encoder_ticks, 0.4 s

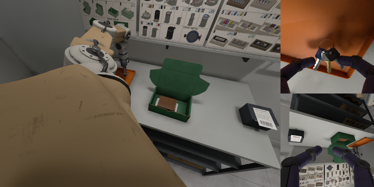R joints 90 60 -70 95 -74 32 -25, 428 -249 1087, 12 70 -70, -95 29 13, 20, tips 0 -18 146, 0 18 147. L joints 62 78 -85 39 -69 13 -55, 216 730 832, 0 3 -100, 31 95 3, 40, tips 0 27 130, 0 -29 130. Torso joints 522. Base. Head 66 50. Camera 51 72 1387, 26 59 -77, 91 -41 0
3077,2736,1251,3128,1210,2410,1767,20,0,-18,146,0,18,147,2752,2939,1076,2491,1265,2200,1427,40,0,27,130,0,-29,130,522,0,0,2048,2798,2617

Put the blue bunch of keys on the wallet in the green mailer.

3077,2735,1250,3126,1210,2410,1766,20,0,-19,146,0,18,147,2721,3082,1152,2891,1252,2106,1742,25,0,21,128,0,-18,126,522,0,0,2048,2798,2617
